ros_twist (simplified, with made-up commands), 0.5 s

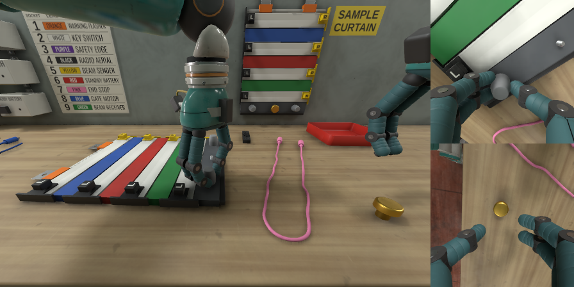R 371 -256 964, 0 0 -100, 98 21 0, 40, tips 0 -30 146, 12 28 147, -12 28 147. L 433 10 894, -1 -1 -100, 74 -67 0, 16, tips 0 17 145, 12 -16 146, -12 -16 147. Base. Head 0 24. Camera 200 0 1055, 91 0 -41, 0 -100 0

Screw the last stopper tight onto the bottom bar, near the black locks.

right_twist: {linear: {x: 0.000, y: 0.000, z: 0.000}, angular: {x: 0.00, y: 0.00, z: 0.00}}
right_gripper: {position: 0.040}
right_thumb: {thumb_x: 0.000, thumb_y: 0.000, thumb_z: 0.000}
right_index: {index_x: 0.000, index_y: 0.000, index_z: 0.000}
right_middle: {middle_x: 0.000, middle_y: 0.000, middle_z: 0.000}
left_twist: {linear: {x: -0.004, y: 0.000, z: 0.000}, angular: {x: -0.01, y: -0.02, z: -2.08}}
left_gripper: {position: 0.002}
left_thumb: {thumb_x: 0.000, thumb_y: 0.000, thumb_z: 0.000}
left_index: {index_x: 0.000, index_y: 0.000, index_z: 0.000}
left_middle: {middle_x: 0.000, middle_y: 0.000, middle_z: 0.000}
cmd_vel: {linear: {x: 0.000, y: 0.000}, angular: {z: 0.000}}
head: {pan: 0.00, tilt: 0.00}
